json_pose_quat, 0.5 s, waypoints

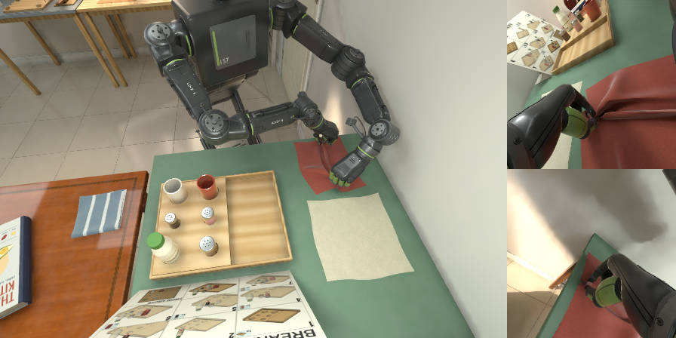R 422 193 773, 0 -1 -100, 39 92 -1, 0, tips 16 40 122, 17 54 123, 7 45 63, -10 43 56, -22 42 51. L 589 119 773, 1 0 -100, -3 100 0, 0, tips 15 -38 123, 17 -52 123, 6 -45 62, -10 -43 56, -22 -42 51. Base. Camera 829 -329 1465, -51 26 -82, 50 87 -3
{"right": {"position": [0.422, 0.193, 0.773], "rotation": [0.001, -0.202, -0.979, 0.004], "gripper": 0.000, "thumb": [0.016, 0.040, 0.122], "index": [0.017, 0.054, 0.123], "middle": [0.007, 0.045, 0.063], "ring": [-0.010, 0.043, 0.056], "little": [-0.022, 0.042, 0.051]}, "left": {"position": [0.589, 0.119, 0.773], "rotation": [0.004, -0.014, 1.000, 0.001], "gripper": 0.000, "thumb": [0.015, -0.038, 0.123], "index": [0.017, -0.052, 0.123], "middle": [0.006, -0.045, 0.062], "ring": [-0.010, -0.043, 0.056], "little": [-0.022, -0.042, 0.051]}, "base": [0.000, 0.000, 0.000]}

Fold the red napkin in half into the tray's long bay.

{"right": {"position": [0.422, 0.191, 0.786], "rotation": [0.002, -0.202, -0.979, 0.006], "thumb": [0.017, 0.052, 0.118], "index": [0.018, 0.045, 0.119], "ring": [-0.011, 0.043, 0.057]}, "left": {"position": [0.589, 0.119, 0.786], "rotation": [0.004, -0.015, 1.000, 0.002], "thumb": [0.017, -0.051, 0.119], "index": [0.019, -0.041, 0.119], "middle": [0.006, -0.045, 0.063], "little": [-0.021, -0.042, 0.051]}}
